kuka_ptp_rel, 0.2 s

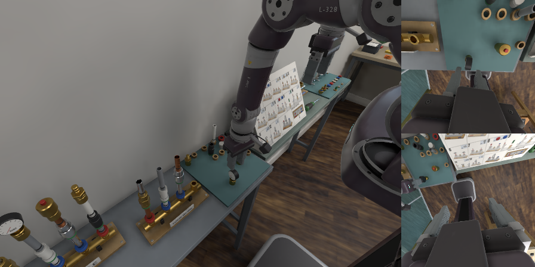R joints -13 2 18 126 0 34 14, 328 -126 383, 0 0 -100, 0 -100 0, 94. L joints -6 40 46 87 -3 6 -1, 388 157 125, 0 1 -100, -16 -99 -1, 33. Torso joints 945. Base. Camera 124 585 677, 54 -53 -65, -69 -72 1

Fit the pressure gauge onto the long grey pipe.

R: PTP_REL {A1 0.01, A2 -0.05, A3 0.01, A4 0.06, A5 0.01, A6 -0.02, A7 -0.02}
L: PTP_REL {A1 -0.10, A2 1.77, A3 0.18, A4 -1.31, A5 1.23, A6 -0.50, A7 -1.64}
